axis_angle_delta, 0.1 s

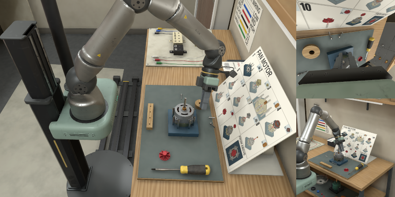R 518 -26 99, -14 -53 -84, 8 -85 52, 18. Base. Camera 342 -717 802, -5 72 -69, 100 5 -2

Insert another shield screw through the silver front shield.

position: 0.7 -0.3 -0.5; rotation: 0.03 0.40 0.92 22.4
base: 0.0 0.0 0.0
